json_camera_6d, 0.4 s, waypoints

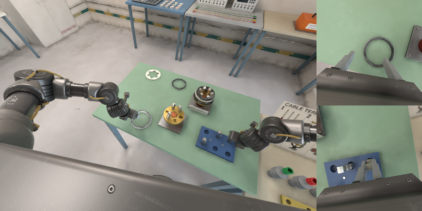R 424 190 717, 16 25 95, 91 34 -24, 16. L -162 52 773, 9 19 98, 93 34 -15, 84. Base. Camera 757, 0 -57 -82
{"right": {"position": [0.424, 0.190, 0.717], "rotation": [0.388, -0.905, 0.174, 0.908, 0.343, -0.240], "gripper": 0.016}, "left": {"position": [-0.162, 0.052, 0.773], "rotation": [0.361, -0.921, 0.146, 0.928, 0.340, -0.150], "gripper": 0.084}, "base": [0.000, 0.000, 0.000]}

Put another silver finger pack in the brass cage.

{"right": {"position": [0.423, 0.180, 0.703], "rotation": [0.389, -0.905, 0.173, 0.908, 0.344, -0.240], "gripper": 0.000}, "left": {"position": [-0.162, 0.052, 0.773], "rotation": [0.361, -0.921, 0.146, 0.928, 0.340, -0.150], "gripper": 0.084}, "base": [0.000, 0.000, 0.000]}
